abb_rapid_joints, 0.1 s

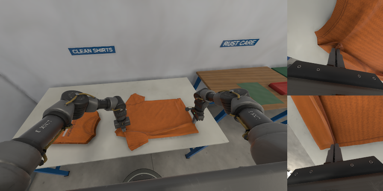R joints 66 34 -118 44 -59 17 -161, 489 -472 44, -23 0 -97, 97 -4 -23, 2. L joints 70 5 -121 65 -57 3 -13, 476 113 48, -17 1 -99, 23 -97 -4, 2. Torso joints 933. Base. Head -6 48. Camera 129 -8 827, 67 -7 -74, -10 -99 0
T_ROB_R: MoveAbsJ [66.1,33.6,-118.2,43.5,-58.7,17.4,-160.7], vmax, fine, tool0;
T_ROB_R: g_MoveTo 2.0;
T_ROB_L: MoveAbsJ [70.2,4.9,-121.5,65.0,-56.7,3.4,-12.7], vmax, fine, tool0;
T_ROB_L: g_MoveTo 2.4;
Set_torso [932.9];
Set_base [0.0,0.0,0.0];
Set_head [-5.9,48.0];

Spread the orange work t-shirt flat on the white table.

T_ROB_R: MoveAbsJ [64.7,29.6,-121.0,35.8,-58.5,22.0,-163.0], vmax, fine, tool0;
T_ROB_R: g_MoveTo 0.0;
T_ROB_L: MoveAbsJ [69.6,3.8,-122.1,61.9,-56.3,4.8,-14.5], vmax, fine, tool0;
T_ROB_L: g_MoveTo 2.9;
Set_head [-5.9,47.9];
